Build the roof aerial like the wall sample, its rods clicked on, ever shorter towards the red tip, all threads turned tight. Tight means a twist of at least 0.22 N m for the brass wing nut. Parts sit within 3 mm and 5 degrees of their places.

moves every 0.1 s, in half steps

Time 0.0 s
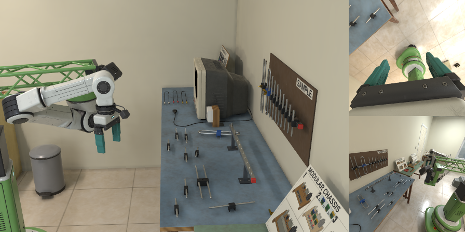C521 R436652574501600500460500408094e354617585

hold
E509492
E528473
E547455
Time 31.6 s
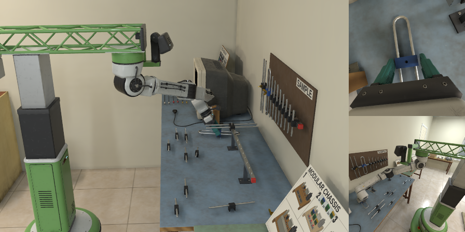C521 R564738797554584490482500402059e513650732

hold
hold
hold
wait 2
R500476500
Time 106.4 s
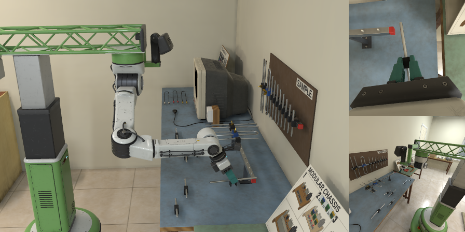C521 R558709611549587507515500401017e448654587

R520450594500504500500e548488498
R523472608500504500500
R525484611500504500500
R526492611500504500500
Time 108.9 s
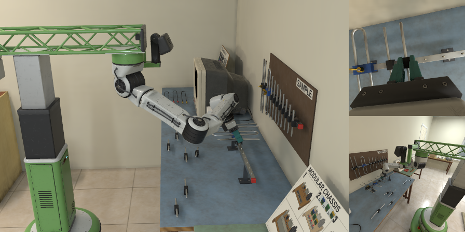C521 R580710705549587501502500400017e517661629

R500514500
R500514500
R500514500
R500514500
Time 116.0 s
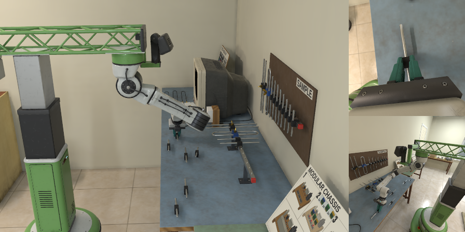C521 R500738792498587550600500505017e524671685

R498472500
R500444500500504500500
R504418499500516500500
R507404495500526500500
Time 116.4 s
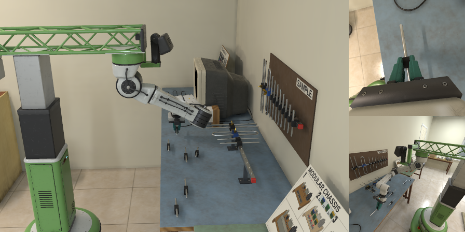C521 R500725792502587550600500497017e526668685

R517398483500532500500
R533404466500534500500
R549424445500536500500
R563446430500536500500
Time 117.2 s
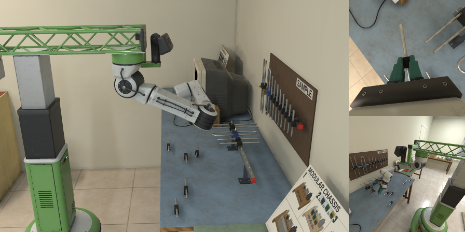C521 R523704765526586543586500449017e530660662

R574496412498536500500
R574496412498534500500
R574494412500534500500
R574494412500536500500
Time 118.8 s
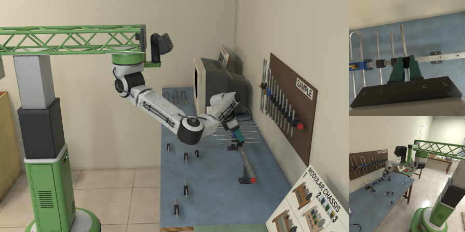C521 R580703694550587504507501400017e512657619

R505528491
hold
hold
hold
R500510500
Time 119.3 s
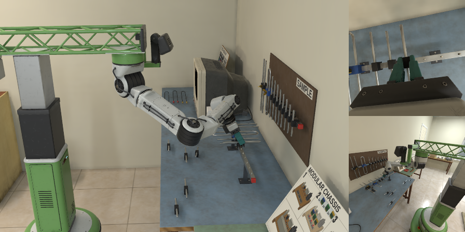C521 R580707693550587501502500400017e512658619

R500522498500500502500
R500524498
R500516500
R500514500
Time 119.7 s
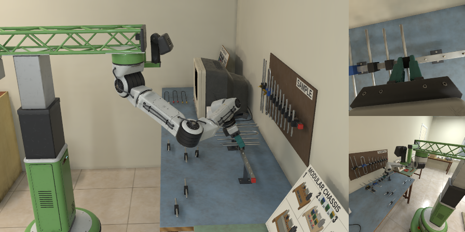C521 R580711693549587501502500400017e511660620

R498514500
R498514500
R500514500
R502516500
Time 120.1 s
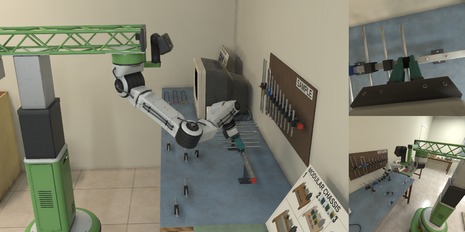C521 R580714693549587501502500400017e510662620

R504520499
R504522499
hold
hold
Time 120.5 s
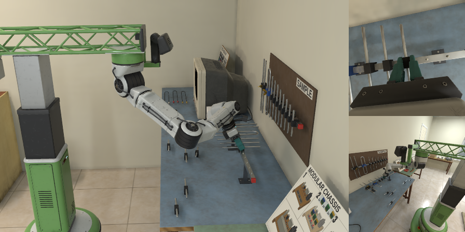C521 R580714693550587501502500400017e510662620

R502506500
R500496500
R500494500
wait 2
R500496500500500500515
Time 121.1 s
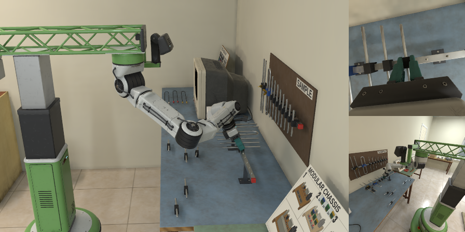C521 R580714693549587501502500400017e510662620

R500498500
hold
hold
hold
hold
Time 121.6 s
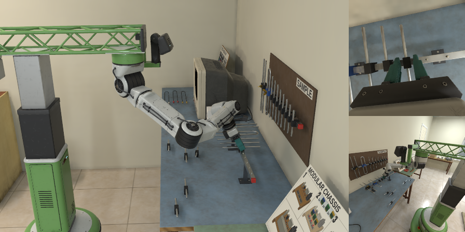C521 R580714693549587501502500400032e510662620

hold
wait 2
R492472501500498500500
R482448501500492502506
R465444506500480502500
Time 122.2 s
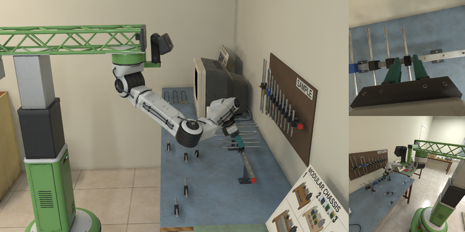C521 R579709693549587502504500400032e511659619

R450460515500468502500
R439478521500462502500
R435494522500462502500
R433506522500462502500
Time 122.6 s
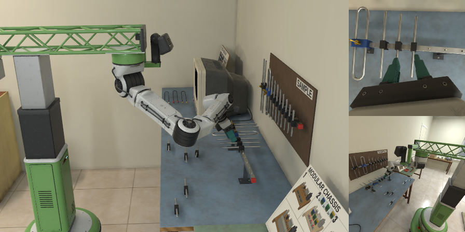C521 R567703697546588514529500404038e507657613

R431512522500462502500
R431516522500462502500
R433516524498462500500
R433518524498462502500
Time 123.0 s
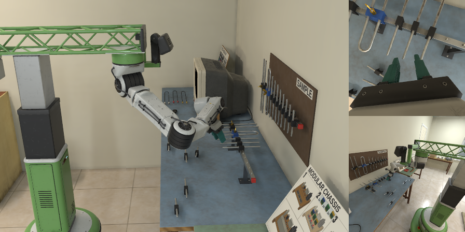C521 R552706702540588526555500416038e502657609

R433518522500462502500
R432518520500462502500
R431516522498462502500
R433518522498462502500
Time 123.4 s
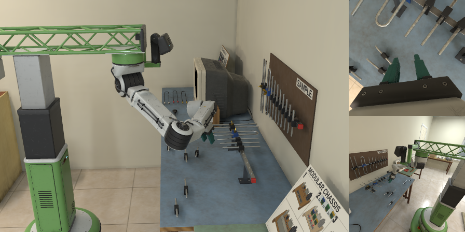C521 R538710707530589535576500435038e499656606

R431518522500462502500
R433520522500462500500
R433522522498462500500
R435526522498462502500
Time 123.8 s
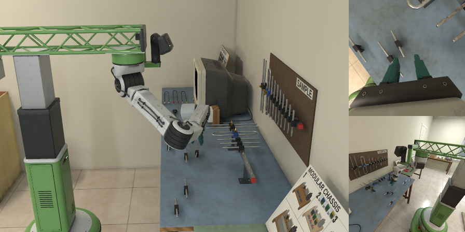C521 R524715712519589541591499458038e500656606

R437528525500462502500
R444536528500462500500
R454544528498462500500
R472548527498464500500
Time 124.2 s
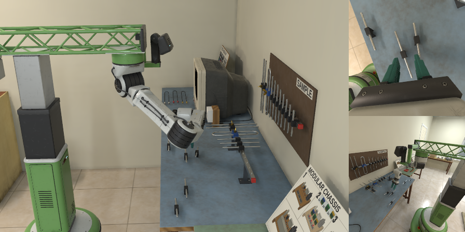C521 R512722718507590544599500485038e504657610

R488546522498470500500
R496528513500482500500
hold
hold
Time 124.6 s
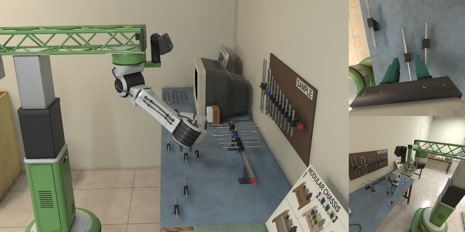C521 R510729721501590544600499500038e508657614

R499520508500498502500
R500542514
R500546514500498500500
R500536510
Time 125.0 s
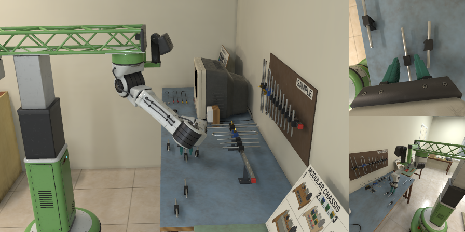C521 R511735723499590544600500501038e508661617

R501520506
R498506502
hold
R500500500500500500470
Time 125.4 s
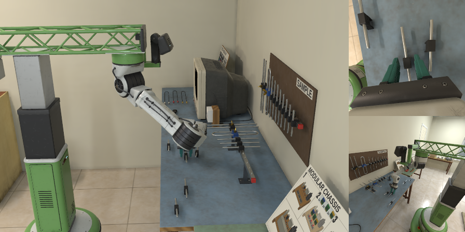C521 R511738724499590544600500501038e508663618

hold
hold
hold
hold
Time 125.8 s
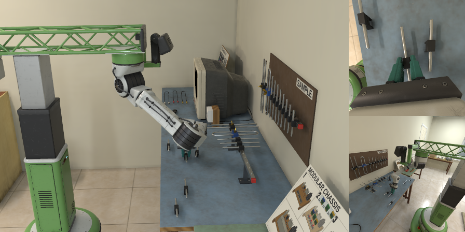C521 R511738724499590544600500501018e508663618

hold
hold
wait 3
R500474500
R500448500500502500500
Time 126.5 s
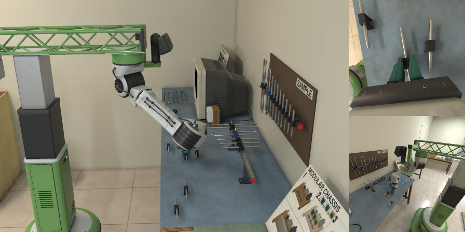C521 R511738724499590544600500501017e508662618

R504430497500514500500
R513424494500528500500
R526426487500536500500
R539432479500538500500
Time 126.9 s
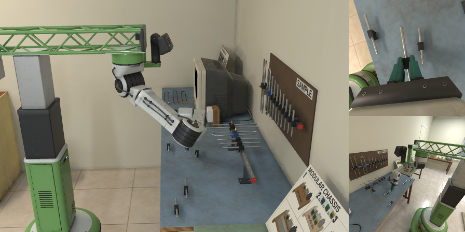C521 R514721722507590544599500484017e508658614

R552442473500536500500e484488478
R559450467500536500500
R565460464500536500500
R566466462500536500500
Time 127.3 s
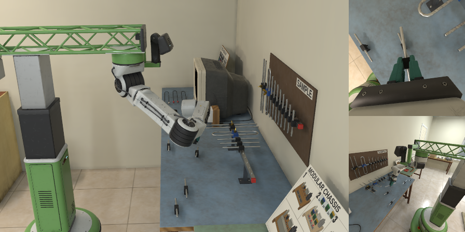C521 R525710715518590540591500458017e504655610

R570470459500536500500
R570470459500538500500
R570470459498538498500
R570472459498536498500
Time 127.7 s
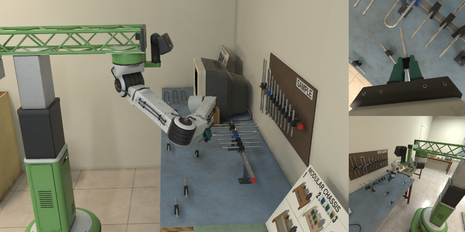C521 R540704706528590534576500435017e503652607

R570472459500536500500
R570474459500536500500
R570476457500536498500
R570480457500536498500
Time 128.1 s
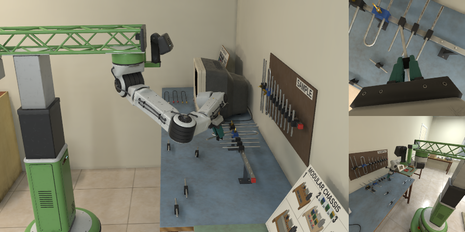C521 R553699699535590526559500420017e503649606

R571482455500536500500
R572486457500536500500
R570492457500538498500
R570502457500538498500
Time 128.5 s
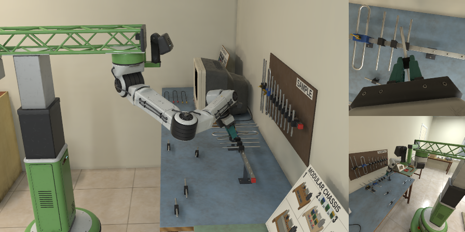C521 R570696688541590515532500405017e505647607

R562522461498536500500
R549540467498534500500
R527548481500530498500
R510546490500524498500
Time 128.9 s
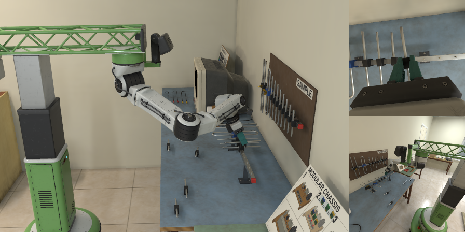C521 R580703681544590504508500400017e508650611

R500530498500514500500
hold
hold
hold
hold
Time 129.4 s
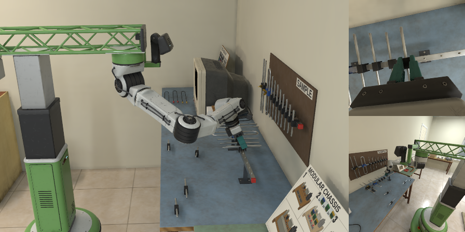C521 R581707681544590501502500400017e508652612

R500512498
R502522498
R502524500500500502500
R500518500
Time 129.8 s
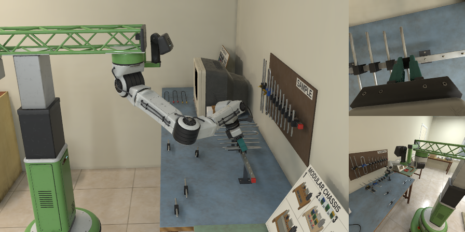C521 R581710680543590501502500400017e508654612

R498514500
R498514500
R500514500
R500514500
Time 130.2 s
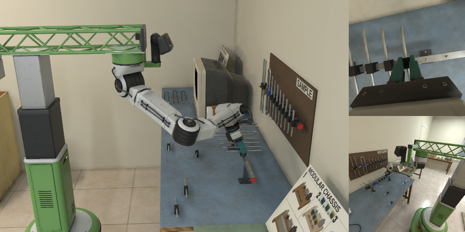C521 R581713680543590501502500400017e507656613

R502516500
R502520500
R502522500
hold
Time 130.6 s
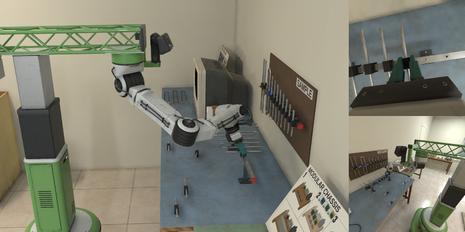C521 R581714680544590501502500400018e507656613

hold
hold
R502506500
R500496500
R500494500
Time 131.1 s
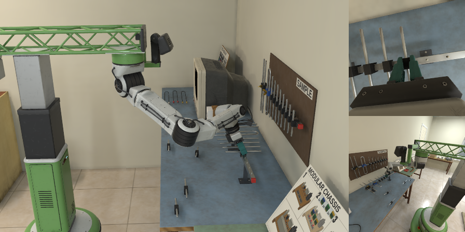C521 R581714680543590501502500400017e507656613

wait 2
R500496500500500500515
hold
R500498500
hold
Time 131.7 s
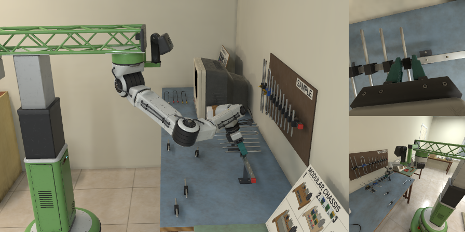C521 R581714680543590501502500400031e507656613

hold
hold
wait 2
R492472499500504500500
R483446497500510500506
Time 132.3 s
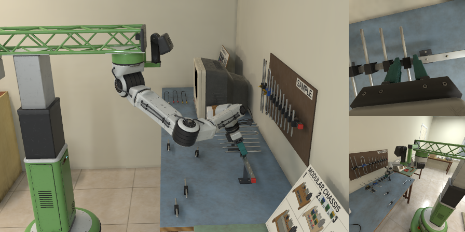C521 R580712680543590501501500400032e507655612

R467444487500522500500
R451462476498532500500
R440482468498538500500
R437498462500540500500
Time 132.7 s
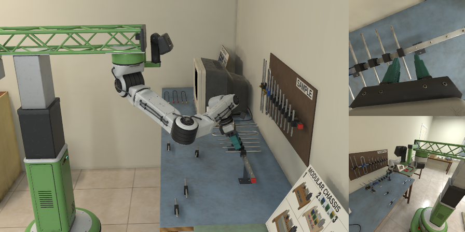C521 R571704676543590491480500402038e505653609

R434512461500540500500
R435518463500538502500
R435522463500538502500
R437524462498540500500e477504482
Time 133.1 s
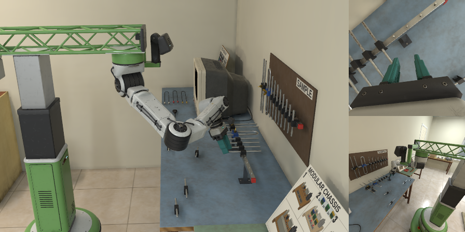C521 R559706669539590482457501410038e497658606

R437524462498540500500e490474479
R437522462498538500500e497462480
R435522463500538502500e492466479
R435522465500538502500e493468481
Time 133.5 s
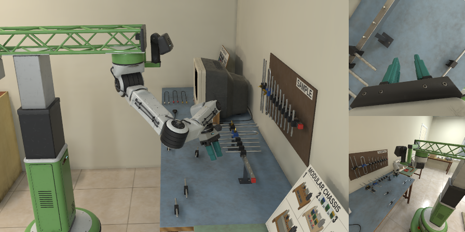C521 R543712661531590470431500428038e495652601

R435522465500538502500e493468481
R435522465500540500500e495468485
R435524463500540500500e489478486
R435522465500538502500e483486485
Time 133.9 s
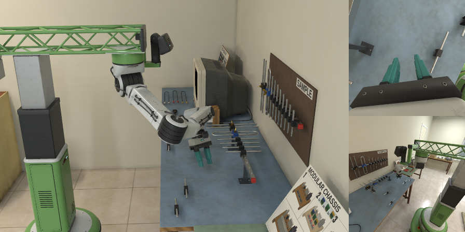C521 R529717653522590463413501451038e493646597

R435522465500538502500e479492485
R435524465500538500500e467506483
R435526465500538500500
R437528464500538502500
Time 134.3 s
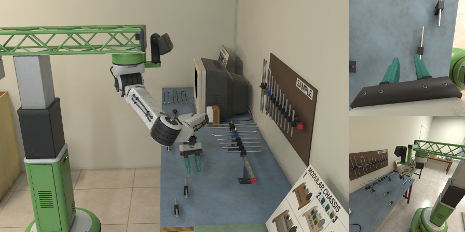C521 R516722646511590459403501477038e485647594

R450532468498536502500
R465532474498530500500
R483520483500518500500
R493506493
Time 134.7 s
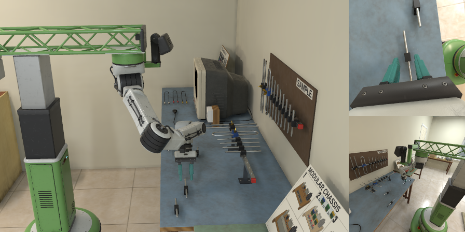C521 R508728640501590457400500498038e477652592

hold
R500500502
hold
hold
R501522494
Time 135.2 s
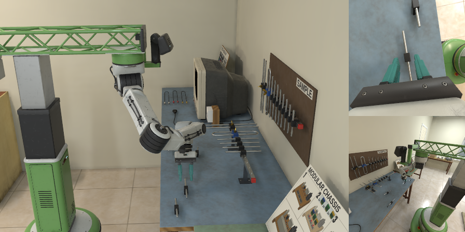C521 R507729640501590457400500498038e476652592

R502542487
R502544487
R500536490
R499520494
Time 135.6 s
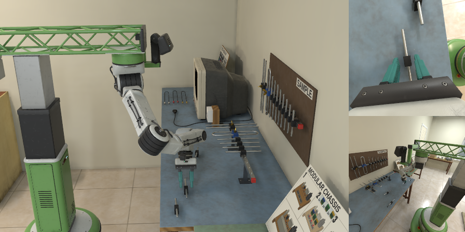C521 R508737638501590457400500498038e475655592

hold
hold
R500500500500500500470
hold
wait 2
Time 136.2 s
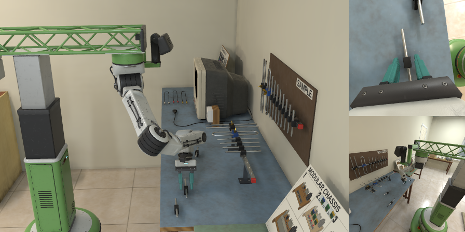C521 R508738638501590457400500498035e475655592

hold
hold
hold
hold
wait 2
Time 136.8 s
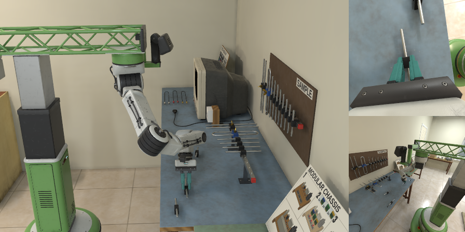C521 R508738638501590457400500498017e475655592

R500474502
R502452502500498500500
R515444505500486500500
R530446511500472500500
